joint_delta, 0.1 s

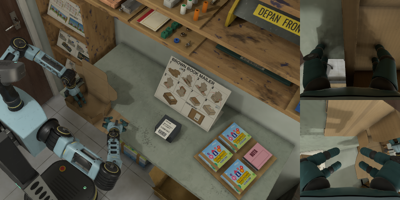R joints 45 93 -86 130 -20 -4 12, 421 -233 91, 65 54 -53, -51 83 23, 40, tips 19 -28 112, 19 28 113, -19 28 113, -19 -28 113. L joints 93 33 -121 106 -96 60 -15, 415 112 13, 0 -2 -100, 1 -100 2, 112, tips 19 67 131, 19 -67 131, -19 -67 131, -19 67 131. Torso joints 777. Base. Camera -183 -880 1541, 48 33 -82, 61 -79 4

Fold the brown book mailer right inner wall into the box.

R427494609440185669695499t500500500i500500501m500500500r500500500 L496491497493497503504490t500498501i500502501m500503501r500499500 B500500500
